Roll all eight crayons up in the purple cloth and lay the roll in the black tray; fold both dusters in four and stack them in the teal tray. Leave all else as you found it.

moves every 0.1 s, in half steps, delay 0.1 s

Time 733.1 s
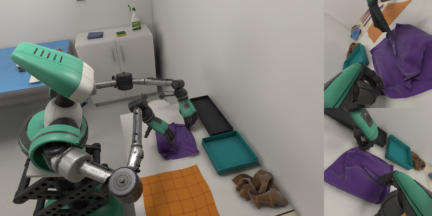C539 R485682421483599500599517497096t515488623i521606624m504606625r487606622l472604602e462648338 L524693456517598501477503597000t515451620i522443626m504448623r487449622l473448610e437655511

R486510464
R486510464500500502500
R487510468
R496512481
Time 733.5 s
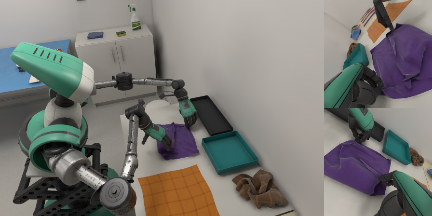C539 R482685413483599500598517497096t515488623i521606624m504606625r487606622l472604602e457649330 L524693456517598501477503597000t515451620i522443626m504448623r487449622l473448610e437655511

R506516491
R511518496
R513516499
R516508500
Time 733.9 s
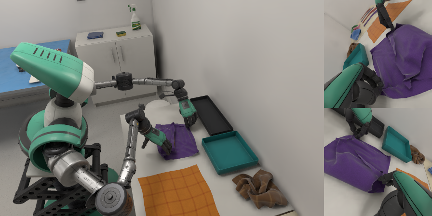C539 R483688410482598500598518497096t515488623i521606624m504606625r487606622l472604602e455650327 L524693456517598501477503597000t515451620i522443626m504448623r487449622l473448610e437655511

R520502501
R522502503
R522502503
R522500503e503494503
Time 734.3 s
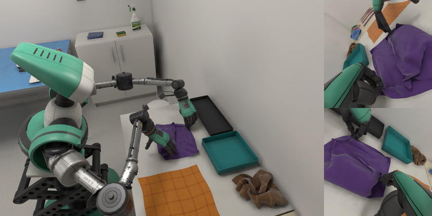C539 R487689410482598500598518497096t515488623i521606624m504606625r487606622l472604602e455651328 L524693456517598501477503597000t515451620i522443626m504448623r487449622l473448610e437655511

R522500503
R522500503
R522502503
R520504503
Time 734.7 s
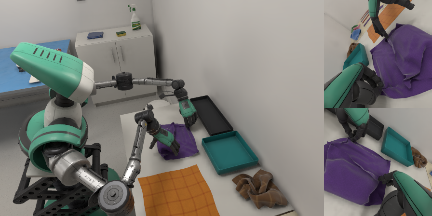C539 R492690411482598500598518497096t515488623i521606624m504606625r487606622l472604602e456651329 L524693456517598501477503597000t515451620i522443626m504448623r487449622l473448610e437655511

R518506502
R516506502
R516506502
R516506502
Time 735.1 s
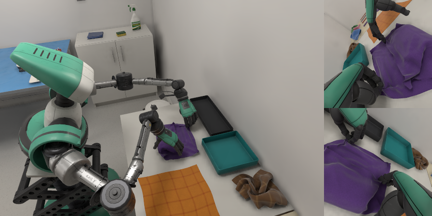C539 R496691412482598500598518497096t515488623i521606624m504606625r487606622l472604602e457651331 L524693456517598501477503597000t515451620i522443626m504448623r487449622l473448610e437655511

R516502502
R510486502
R505466503
R501456504
